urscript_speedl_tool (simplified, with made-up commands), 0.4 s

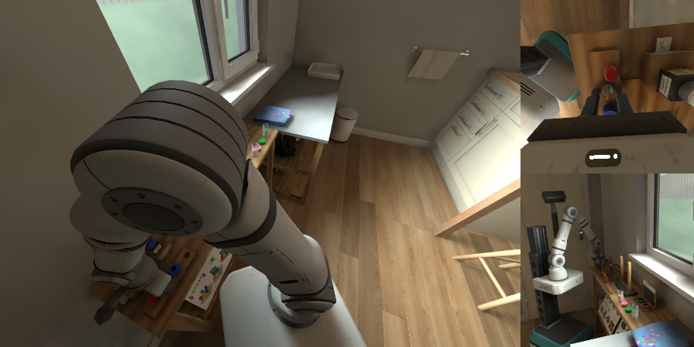R -290 612 108, 0 100 0, -93 0 37, 30. Base. Camera 643, 0 73 68, 100 0 0

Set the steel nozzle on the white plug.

speedl(in_tool([0.000, 0.001, 0.003, 0.01, 0.00, 0.00]), a=5)
rq_move(255)
set_base([0.000, 0.000, 0.000])
